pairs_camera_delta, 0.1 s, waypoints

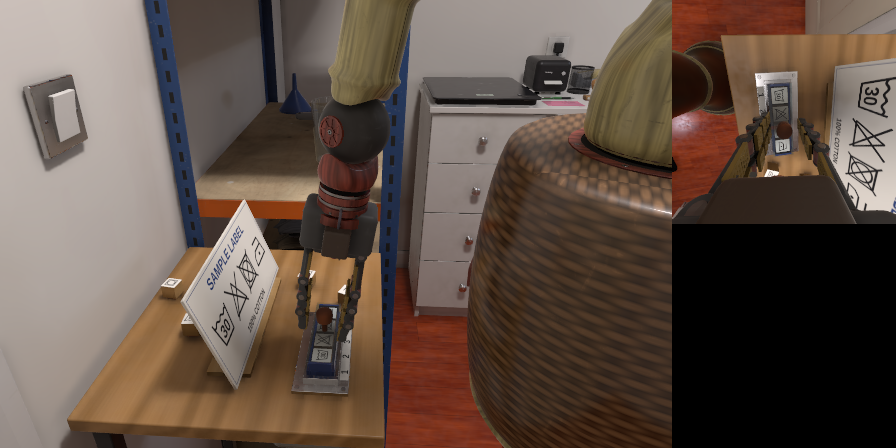R -17 132 665, -14 88 46, -99 -16 1, 44. Camera 483, -1 -89 -45

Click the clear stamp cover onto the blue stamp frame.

position x=+0 y=-17 z=-8 rotation rx=-0.1 ry=+0.2 rz=-0.3
